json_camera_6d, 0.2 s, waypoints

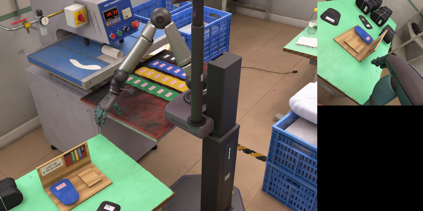R -249 70 1827, 3 80 59, -68 45 -58, 96, tips 15 -18 120, 21 110 123, 4 112 122, -12 113 119, -28 109 98. Base. Camera 1296, -5 -81 -58
{"arm": {"position": [-0.249, 0.070, 1.827], "rotation": [0.736, 0.383, -0.558, -0.677, 0.453, -0.581], "gripper": 0.096, "thumb": [0.015, -0.018, 0.120], "index": [0.021, 0.110, 0.123], "middle": [0.004, 0.112, 0.122], "ring": [-0.012, 0.113, 0.119], "little": [-0.028, 0.109, 0.098]}, "base": [0.000, 0.000, 0.000]}

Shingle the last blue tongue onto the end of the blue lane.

{"arm": {"position": [-0.311, 0.136, 1.739], "rotation": [0.758, 0.381, -0.529, -0.652, 0.461, -0.602], "gripper": 0.096, "thumb": [0.015, -0.018, 0.120], "index": [0.021, 0.114, 0.120], "middle": [0.004, 0.112, 0.122], "ring": [-0.012, 0.112, 0.118], "little": [-0.028, 0.109, 0.099]}, "base": [0.000, 0.000, 0.000]}
